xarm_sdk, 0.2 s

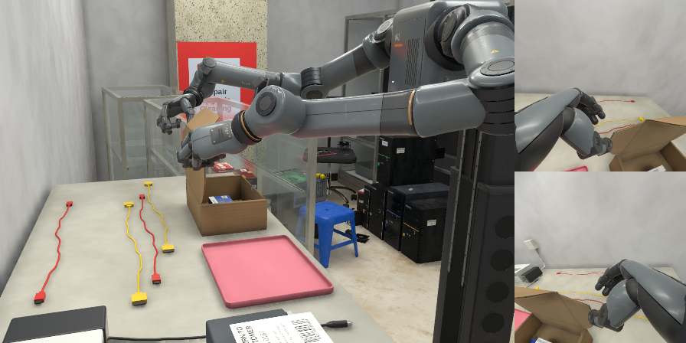R 707 -196 212, -19 75 -64, 97 25 1, 37, tips 17 20 123, 26 74 125, 6 73 125, -13 40 66. L 604 199 210, 20 -74 -64, -96 -26 1, 36, tips 17 -21 124, 26 -73 125, 6 -73 125, -13 -40 66. Base. Camera 528 1137 419, -3 -97 -25, -100 4 0
right.set_servo_cartesian([707.4, -196.5, 212.0, 179.4, -50.4, 105.0])
right.set_gripper_position(324)
right.move_thumb(16.6, 20.4, 123.2)
right.move_index(26.0, 73.6, 125.0)
right.move_middle(5.6, 73.3, 124.9)
right.move_ring(-13.1, 39.8, 66.2)
left.set_servo_cartesian([604.3, 199.4, 210.4, 178.9, -50.2, -73.9])
left.set_gripper_position(321)
left.move_thumb(16.8, -20.7, 123.7)
left.move_index(25.9, -73.5, 124.7)
left.move_middle(5.6, -73.4, 124.7)
left.move_ring(-13.1, -39.8, 66.1)
base.move(0.0, 0.0, 0.0)

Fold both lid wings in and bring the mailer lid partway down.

right.set_servo_cartesian([707.7, -195.4, 210.8, 179.4, -50.4, 105.0])
right.set_gripper_position(283)
right.move_thumb(16.6, 23.4, 124.2)
right.move_index(25.9, 68.6, 125.0)
right.move_middle(5.6, 69.3, 124.9)
right.move_ring(-13.3, 39.9, 65.9)
left.set_servo_cartesian([604.5, 199.4, 210.2, 178.9, -50.2, -73.9])
left.set_gripper_position(282)
left.move_thumb(16.8, -24.7, 123.7)
left.move_index(25.9, -70.5, 124.7)
left.move_middle(5.6, -69.4, 124.7)
left.move_ring(-13.3, -39.9, 65.4)
